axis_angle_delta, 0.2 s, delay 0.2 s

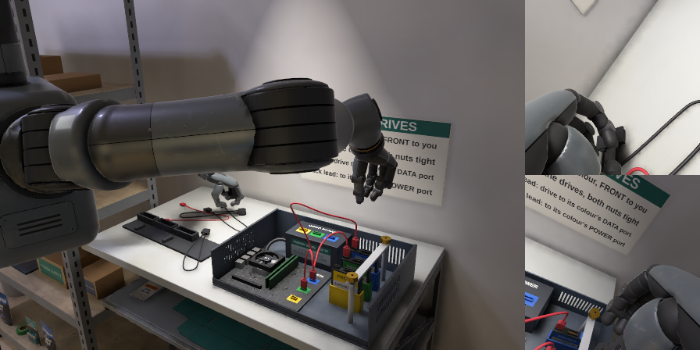R 659 -194 278, -4 13 -99, 99 17 -2, 19, tips 17 29 123, 25 65 125, 6 64 125, -13 40 67. L 643 408 42, 0 0 -100, -99 14 0, 4, tips 17 -32 107, 25 -61 109, 6 -44 75, -13 -40 66. Base. Camera 10 -790 636, 51 79 -34, 83 -55 -3

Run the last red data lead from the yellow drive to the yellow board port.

right position: 0.0 0.0 0.0; gripper: 1.9; thumb: 0.0 0.0 0.0; index: 0.0 0.0 -0.1; middle: 0.0 0.0 0.0; ring: 0.0 0.0 0.0
left position: -0.2 -0.4 -1.0; rotation: -0.01 0.00 -1.00 14.9; gripper: 0.5; thumb: 0.0 0.1 0.0; index: 0.0 0.0 0.0; middle: 0.0 0.0 0.0; ring: 0.0 0.0 0.0
base: 0.0 0.0 0.0
